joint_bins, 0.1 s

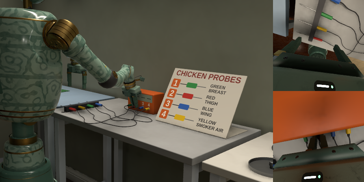R joints 50 8 -35 59 48 -94 61, 625 -168 37, 32 -4 -95, -12 -99 0, 12. L joints 90 27 -98 109 112 -98 113, 405 79 152, 0 1 -100, 0 -100 -1, 110. Torso joints 379. Base. Camera -873 -1363 461, 77 61 -17, 62 -78 1

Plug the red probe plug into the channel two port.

127 129 128 130 128 128 128 64 128 128 128 128 128 128 128 255 128 128 128 128
